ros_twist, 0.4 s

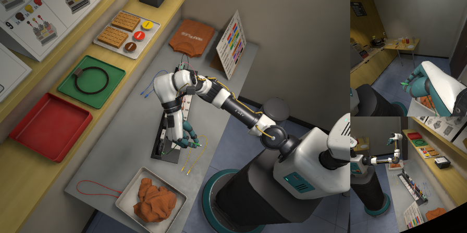R 299 -366 613, -30 64 -71, 90 43 0, 0, tips 16 37 125, 16 54 126, 7 45 66, -10 42 58, -22 40 53. Base. Camera 543 -224 1352, -32 -32 -89, -73 68 2

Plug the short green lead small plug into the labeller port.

twist: {linear: {x: 0.003, y: -0.001, z: -0.001}, angular: {x: 0.00, y: 0.00, z: 0.00}}
gripper: {position: 0.000}
thumb: {thumb_x: 0.000, thumb_y: 0.000, thumb_z: 0.000}
index: {index_x: 0.000, index_y: 0.000, index_z: 0.000}
middle: {middle_x: 0.000, middle_y: 0.000, middle_z: 0.000}
ring: {ring_x: 0.000, ring_y: 0.000, ring_z: 0.000}
little: {little_x: 0.000, little_y: 0.000, little_z: 0.000}
cmd_vel: {linear: {x: 0.000, y: 0.000}, angular: {z: 0.000}}
